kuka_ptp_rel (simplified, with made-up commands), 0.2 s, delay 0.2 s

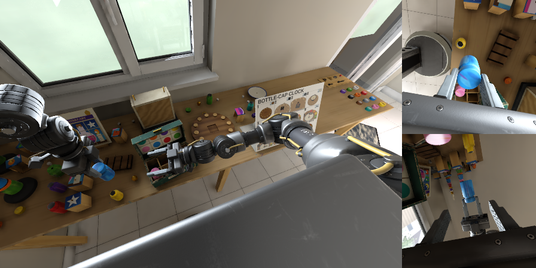R joints 49 31 -95 114 5 -5 -132, 400 74 215, 17 98 -14, -99 17 0, 74. L joints 105 37 -115 124 -71 1 80, 437 251 240, 0 1 -100, 100 -8 0, 41. Torso joints 807. Base. Head -20 54. Camera 118 -25 733, 55 -20 -81, -34 -94 0

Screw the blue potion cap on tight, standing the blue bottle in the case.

R: PTP_REL {A1 -0.01, A2 -0.06, A3 -0.01, A4 -0.06, A5 -0.01, A6 -0.01, A7 0.00}
L: PTP_REL {A1 0.31, A2 -5.90, A3 1.94, A4 -0.02, A5 0.13, A6 1.15, A7 6.14}
L: GRIP(31.2)
